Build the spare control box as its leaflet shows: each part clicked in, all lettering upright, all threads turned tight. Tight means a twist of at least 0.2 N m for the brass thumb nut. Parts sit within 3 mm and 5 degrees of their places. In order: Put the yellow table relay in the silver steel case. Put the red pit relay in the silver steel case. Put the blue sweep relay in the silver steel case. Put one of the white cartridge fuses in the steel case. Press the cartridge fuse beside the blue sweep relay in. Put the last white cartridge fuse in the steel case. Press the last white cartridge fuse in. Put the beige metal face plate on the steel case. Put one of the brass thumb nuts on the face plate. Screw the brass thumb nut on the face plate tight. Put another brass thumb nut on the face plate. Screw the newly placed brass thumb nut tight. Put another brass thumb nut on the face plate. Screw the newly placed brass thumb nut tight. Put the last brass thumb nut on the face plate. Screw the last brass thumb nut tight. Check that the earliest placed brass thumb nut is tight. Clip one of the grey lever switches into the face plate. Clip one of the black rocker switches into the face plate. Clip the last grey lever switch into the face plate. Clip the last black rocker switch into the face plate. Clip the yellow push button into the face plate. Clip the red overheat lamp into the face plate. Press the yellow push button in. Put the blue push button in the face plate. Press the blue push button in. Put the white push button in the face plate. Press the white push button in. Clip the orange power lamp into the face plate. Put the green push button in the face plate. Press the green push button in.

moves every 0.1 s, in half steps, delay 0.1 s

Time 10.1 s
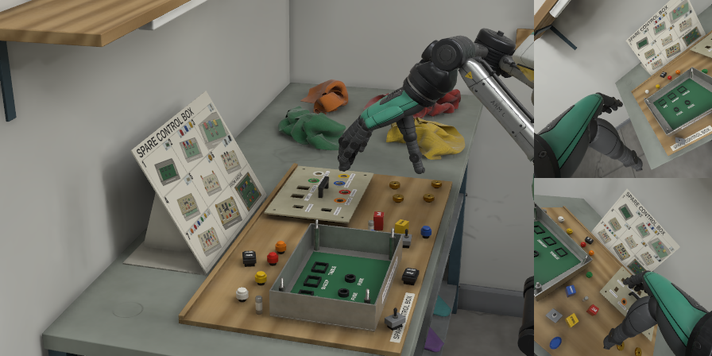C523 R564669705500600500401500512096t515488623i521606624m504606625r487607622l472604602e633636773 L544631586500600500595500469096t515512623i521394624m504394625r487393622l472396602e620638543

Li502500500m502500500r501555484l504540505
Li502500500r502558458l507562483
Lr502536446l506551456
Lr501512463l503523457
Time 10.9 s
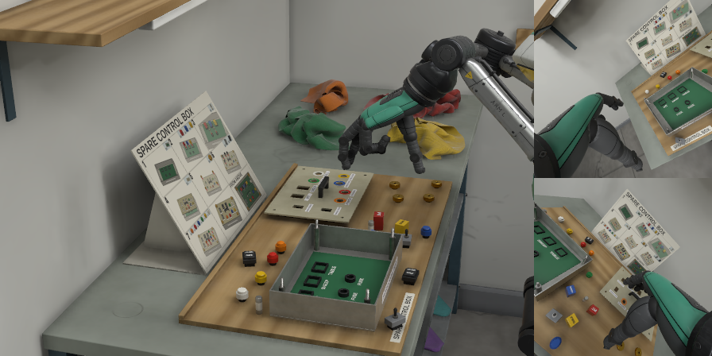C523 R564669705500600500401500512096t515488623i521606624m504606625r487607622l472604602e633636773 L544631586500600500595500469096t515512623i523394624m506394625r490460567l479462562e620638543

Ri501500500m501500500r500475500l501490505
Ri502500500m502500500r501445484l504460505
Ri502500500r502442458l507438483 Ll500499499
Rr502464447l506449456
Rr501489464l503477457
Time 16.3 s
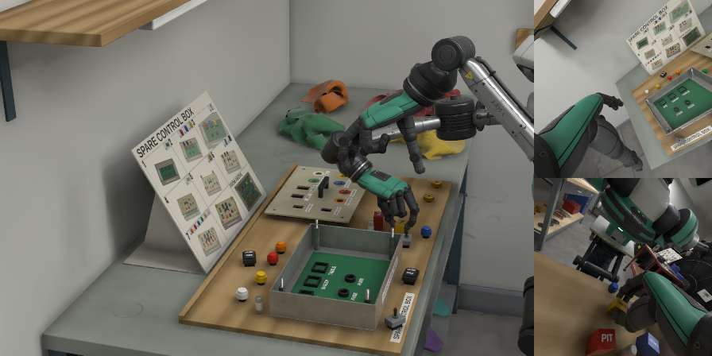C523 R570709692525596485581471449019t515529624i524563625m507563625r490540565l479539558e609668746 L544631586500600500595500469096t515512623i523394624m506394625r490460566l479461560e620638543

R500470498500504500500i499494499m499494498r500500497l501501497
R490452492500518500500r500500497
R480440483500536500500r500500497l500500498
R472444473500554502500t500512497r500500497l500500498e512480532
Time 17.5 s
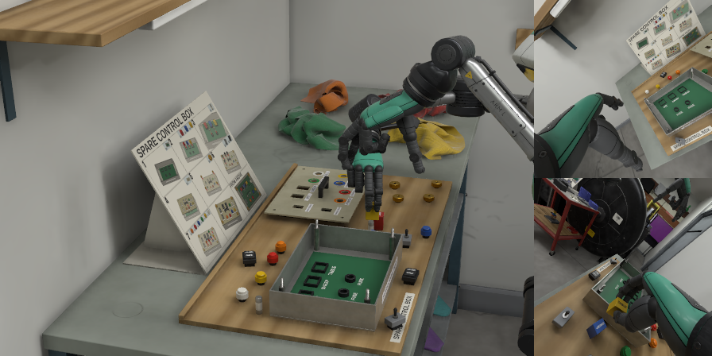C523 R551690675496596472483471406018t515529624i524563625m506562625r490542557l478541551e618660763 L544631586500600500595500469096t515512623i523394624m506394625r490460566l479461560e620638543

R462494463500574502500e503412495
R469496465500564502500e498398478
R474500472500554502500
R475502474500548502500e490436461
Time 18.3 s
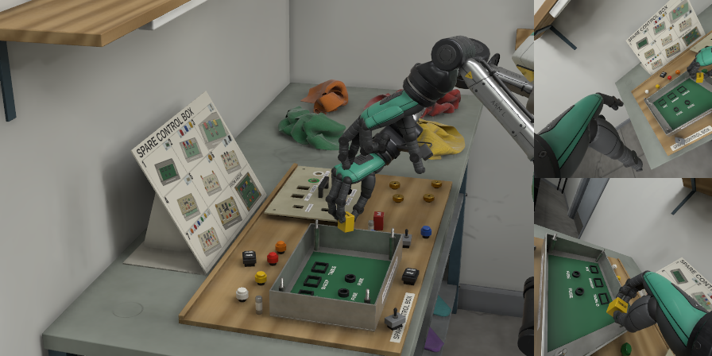C523 R536690662475596487414472458018t515529624i524563625m506562625r490542556l478541551e614636753 L544631586500600500595500469096t515512623i523394624m506394625r490460566l479461560e620638543

R457514458503576504500
R457516458503574504500e459538374
R464528462500566502500e467568382
R474540471500554502500e480578400
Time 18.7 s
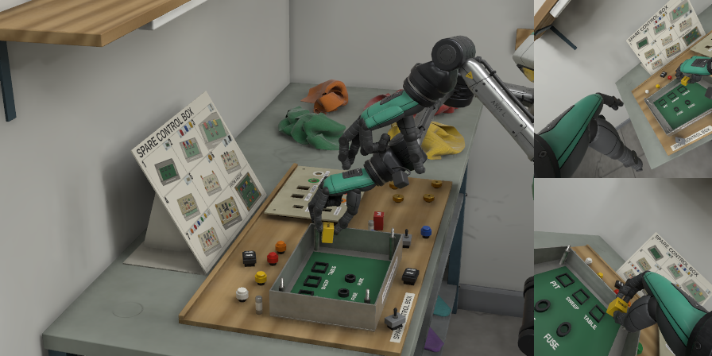C523 R526693654471596502405471509018t515529624i524563625m506562625r490542556l478541551e604640730 L544631585500600500595500469096t515512623i523394624m506394625r490460566l479461560e620638543

R484542483502536502500e492564430
R495534493502516502500e497546466
R500522498e498526488
hold
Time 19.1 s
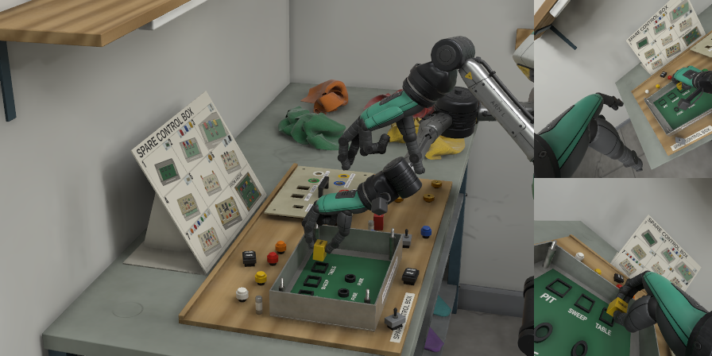C523 R523701651472596508409471529018t515529624i524563625m506562625r490542556l478541551e601653715 L544631585500600500595500469096t515512623i523394624m506394625r490460566l479461560e620638543

hold
hold
R500500500500502500500
hold
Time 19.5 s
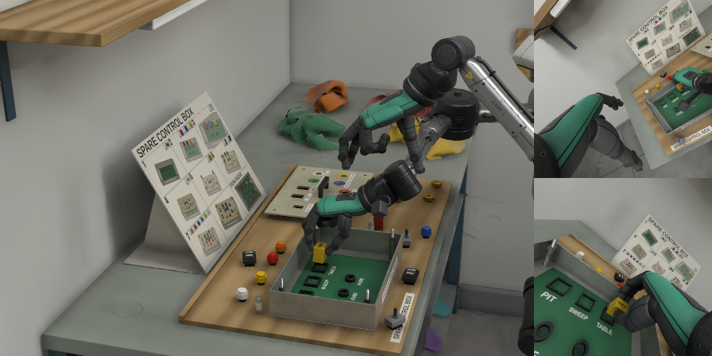C523 R523701651472596509409471529018t515529624i524563625m506562625r490542556l478541551e601655714 L544631585500600500595500469096t515512623i523394624m506394625r490460566l479461560e620638543

hold
R500504502499496494500
R499508504496494491500e500516512
R499510506496496491500e500524510
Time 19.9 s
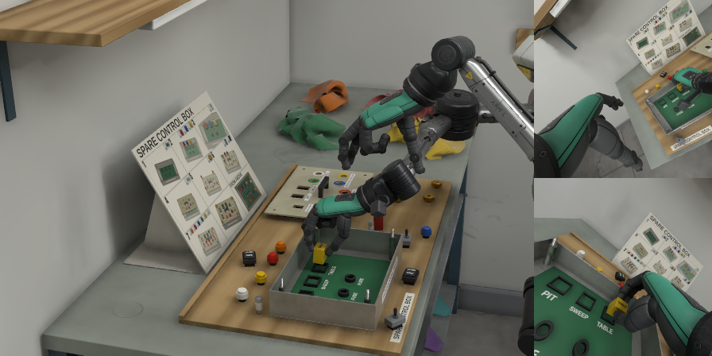C523 R523702651474596508408473528018t515529624i524563625m506562625r490542556l478541551e601655714 L544631585500600500595500469096t515512623i523394624m506394625r490460566l479461560e620638543

R499512504e501520504
R500512502e500514500
R500508500t502513497m500495499
R500506500
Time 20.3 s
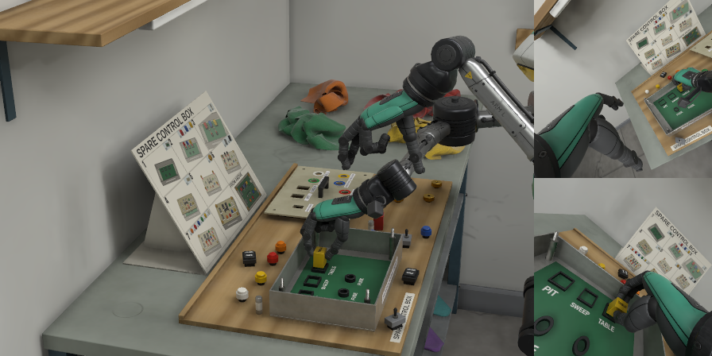C523 R523705652477597506407477527018t515529624i524563625m506562625r490542556l478541551e601659716 L544631585500600500595500469096t515512623i523394624m506394625r490460566l479461560e620638543

R502504500
R502504500
R500504500
hold
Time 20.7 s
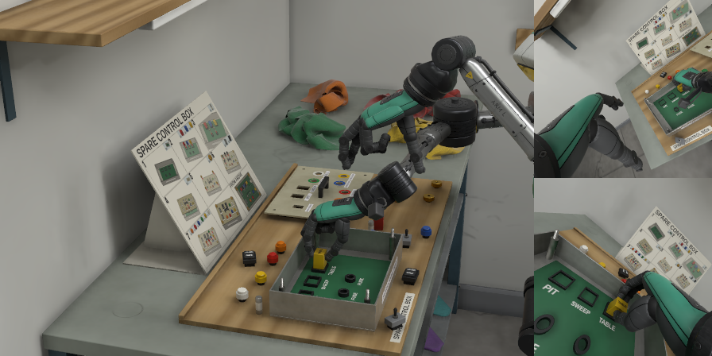C523 R523705652477597506407476528018t515530625i524563625m506562626r490542556l478541551e601660716 L544631586500600500595500469096t515512623i523394624m506394625r490460566l479461560e620638543

hold
R498504500500498498500t502521492i498490497m500490496r500500501
R498504500499498496500t504534485i497484494m499484492l500500501
R498506500t505538481i497481493m499481491
R496508501499500496500t505538481i497480492r500501499l500500499
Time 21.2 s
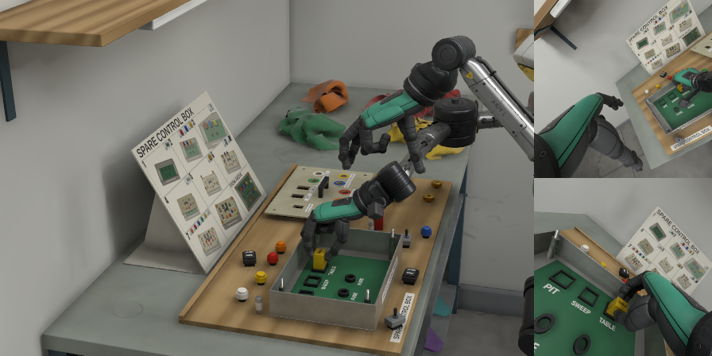C523 R523706652478597506406478527017t515531624i523563625m506562625r490542557l478541552e601660716 L545631586500600500595500469096t515512623i523394624m506394625r490460566l479461560e620638543

R496512501499498496500m499481491
R496518501
R496524503500500498500
R496528503
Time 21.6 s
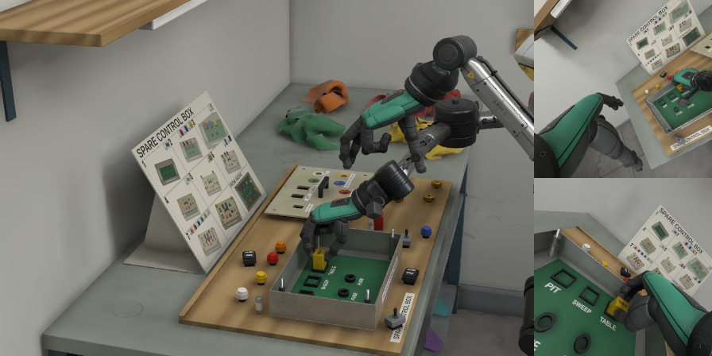C523 R523706652480598505406479526016t515532624i523563625m505562625r490543556l478542551e601660716 L545630586500600500595501469096t515512623i523394624m506394625r490460566l479461560e620638543

R496528503t505537482m500480490
R496528503
R496528503
hold
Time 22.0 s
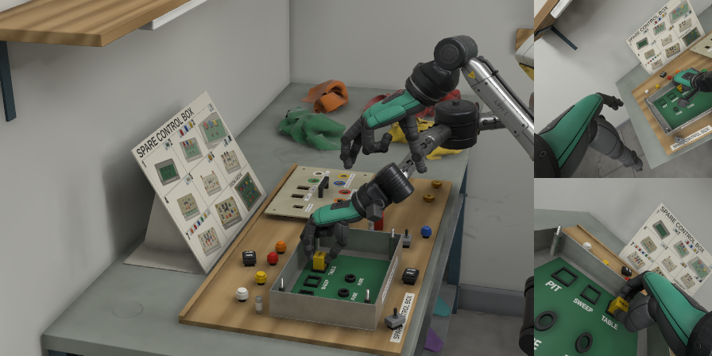C523 R523708652480598505406479526016t515531624i522563625m504562625r490543556l478541551e602661715 L545630586500600500595501469096t515512623i523394624m506394625r490460566l479461560e620638543

hold
R496528503t505540480i498479492m501479490
R496532503t505540479i498478491
R496536503e502526500
R496538503t506540479e502532500
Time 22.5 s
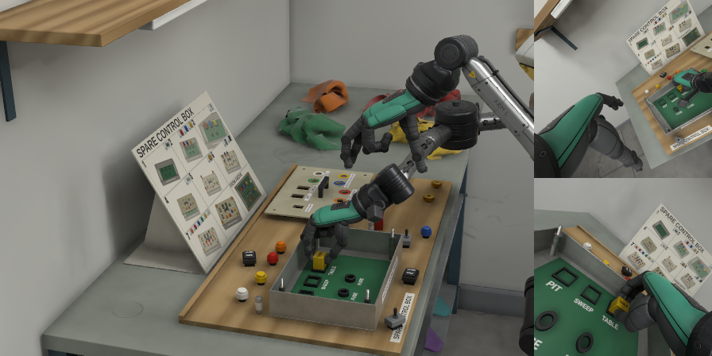C523 R523708651479598505406479526016t514532623i522563625m502562625r490543556l478541551e602661715 L545630585499600500595501469096t515512623i523394624m506394625r490460566l479461560e620638543

R496538503501500496500e502526500
hold
hold
R496540503t506541478i498477491m503478489
R496542503t507542476i498476490m503477488
